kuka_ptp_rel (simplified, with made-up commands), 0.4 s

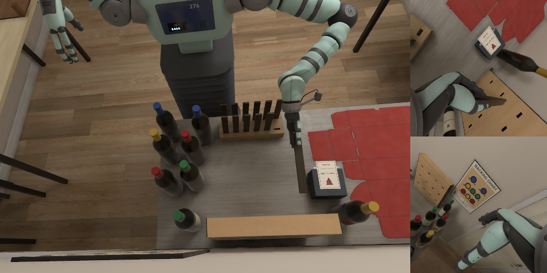R joints 11 143 31 106 157 -87 64, 329 -236 687, 0 0 -100, 100 0 0, 81, tips 13 -10 103, 18 89 104, 3 90 105. L joints 20 75 -39 122 32 -59 -94, 491 346 301, 100 -1 3, -3 0 100, 5, tips 13 -28 105, 18 -46 106, 3 -45 105. Torso joints 405. Base. Camera 797 129 1140, -39 -10 -91, 2 99 -12

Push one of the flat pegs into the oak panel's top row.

L: PTP_REL {A1 -1.03, A2 -8.59, A3 1.71, A4 -8.34, A5 -18.56, A6 7.50, A7 1.88}
L: GRIP(0.0)
